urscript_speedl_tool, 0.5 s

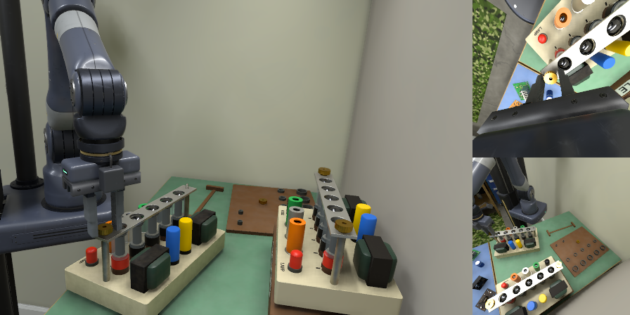R -202 297 538, 1 100 0, 74 0 67, 30. Base. Camera 1255, 2 29 96, 100 -7 0

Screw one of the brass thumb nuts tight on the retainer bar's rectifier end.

speedl(in_tool([0.000, 0.001, -0.001, 0.00, 0.01, -0.57]), a=5)
rq_move(179)
set_base([0.000, 0.000, 0.000])
